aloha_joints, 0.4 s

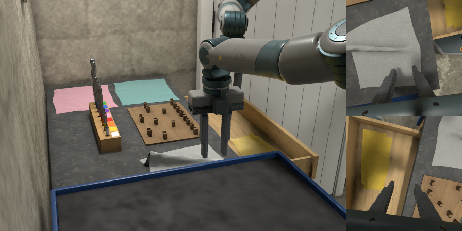R joints 45 22 -82 110 44 -92 -26, 443 -35 886, 5 1 -100, 95 32 5, 52. L joints 47 41 -77 102 56 -81 -19, 514 228 871, -1 0 -100, -98 -18 1, 41. Torso joints 918. Camera 656 1120 1378, -4 -91 -41, -100 4 -1
[0.818, 0.724, -1.345, 1.787, 0.971, -1.410, -0.339, 0.32, 0.783, 0.388, -1.436, 1.917, 0.774, -1.612, -0.447, 0.40, 0.918]

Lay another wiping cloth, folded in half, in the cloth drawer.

[0.832, 0.748, -1.344, 1.661, 1.018, -1.338, -0.544, 0.42, 0.878, 0.179, -1.406, 1.591, 0.881, -1.592, -0.602, 0.43, 0.918]
